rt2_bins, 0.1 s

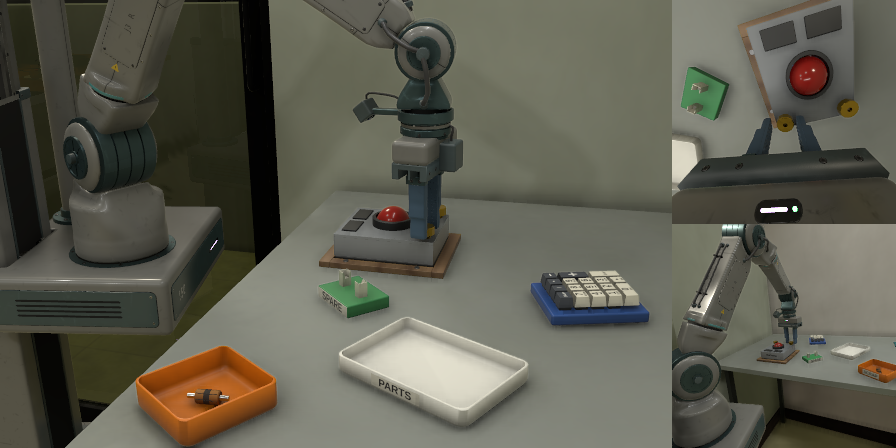R 535 -154 63, 1 -1 -100, 38 93 0, 34. Camera 511 -1092 396, -9 94 -33, 100 9 -3

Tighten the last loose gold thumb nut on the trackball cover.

0 128 128 128 128 128 128 175
